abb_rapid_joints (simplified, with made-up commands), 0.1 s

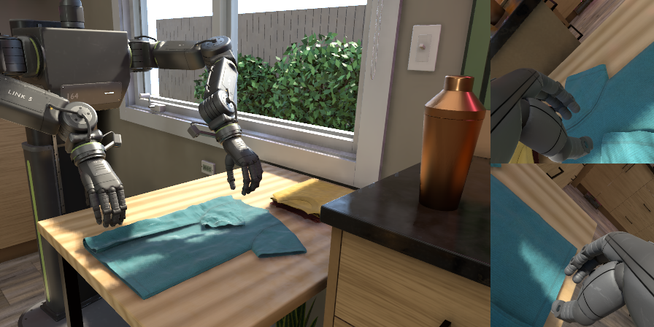R joints 95 53 -119 110 42 -57 88, 537 -233 95, 1 0 -100, 99 -15 1, 30, tips 12 18 104, 18 61 105, 3 60 105, -11 61 103, -23 63 91. L joints 94 17 -118 75 63 -45 70, 639 43 104, 0 0 -100, -99 15 0, 30, tips 13 -18 104, 17 -61 105, 3 -61 105, -11 -61 102, -23 -63 91. Torso joints 700. Base. Camera 1181 -632 421, -59 76 -28, 79 62 2
T_ROB_R: MoveAbsJ [94.5,52.7,-118.6,110.5,41.7,-57.0,88.0], v10, fine, tool0;
T_ROB_R: g_MoveTo 30.3;
T_ROB_R: Set_thumb [12.5,17.8,104.2];
T_ROB_R: Set_index [17.8,61.0,104.9];
T_ROB_R: Set_middle [3.5,60.3,105.0];
T_ROB_R: Set_ring [-10.6,61.5,102.5];
T_ROB_R: Set_little [-23.0,62.9,91.5];
T_ROB_L: MoveAbsJ [94.0,16.8,-118.4,75.4,63.0,-44.6,69.8], v10, fine, tool0;
T_ROB_L: g_MoveTo 30.2;
T_ROB_L: Set_thumb [12.6,-17.8,104.3];
T_ROB_L: Set_index [17.2,-60.6,105.3];
T_ROB_L: Set_middle [3.2,-60.6,105.1];
T_ROB_L: Set_ring [-10.6,-61.0,102.3];
T_ROB_L: Set_little [-23.2,-62.9,91.4];
Set_torso [700.4];
Set_base [0.0,0.0,0.0];

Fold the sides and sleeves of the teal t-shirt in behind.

T_ROB_R: MoveAbsJ [94.4,52.3,-118.6,109.9,42.0,-56.9,87.8], v150, fine, tool0;
T_ROB_R: g_MoveTo 30.4;
T_ROB_R: Set_thumb [12.6,17.1,104.2];
T_ROB_R: Set_index [17.6,61.8,104.9];
T_ROB_R: Set_ring [-10.6,60.9,102.5];
T_ROB_R: Set_little [-22.8,63.1,91.3];
T_ROB_L: MoveAbsJ [93.7,16.6,-118.3,74.6,63.5,-44.4,69.2], v200, fine, tool0;
T_ROB_L: g_MoveTo 30.0;
T_ROB_L: Set_thumb [12.2,-17.6,104.6];
T_ROB_L: Set_index [17.1,-60.8,105.2];
T_ROB_L: Set_middle [3.1,-61.2,105.0];
T_ROB_L: Set_ring [-10.6,-61.1,102.3];
T_ROB_L: Set_little [-23.1,-63.0,91.4];
Set_base [31.9,13.8,-1.5];
